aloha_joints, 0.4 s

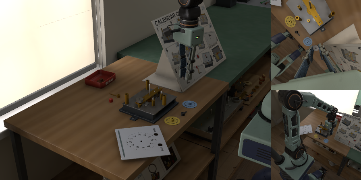R joints 1 11 -13 121 3 48 -86, 406 -89 108, 0 0 -100, 93 -36 0, 22. Torso joints 276. Base. Camera -144 1004 671, 51 -72 -46, -82 -58 0
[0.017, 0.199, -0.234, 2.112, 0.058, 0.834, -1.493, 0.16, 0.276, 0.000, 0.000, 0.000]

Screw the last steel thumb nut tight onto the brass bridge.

[0.029, 0.245, -0.135, 2.046, 0.043, 0.843, -2.244, 0.00, 0.276, 0.000, 0.000, 0.000]
